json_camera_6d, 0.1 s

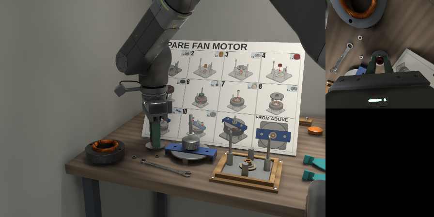R -20 86 925, 2 95 30, -22 -29 93, 21. Base. Camera 383, -2 -95 -30
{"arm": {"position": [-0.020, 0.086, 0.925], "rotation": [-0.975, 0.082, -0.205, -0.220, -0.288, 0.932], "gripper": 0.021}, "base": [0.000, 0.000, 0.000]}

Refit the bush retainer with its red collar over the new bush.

{"arm": {"position": [-0.021, 0.050, 0.913], "rotation": [-0.971, 0.088, -0.221, -0.237, -0.285, 0.929], "gripper": 0.000}, "base": [0.000, 0.000, 0.000]}
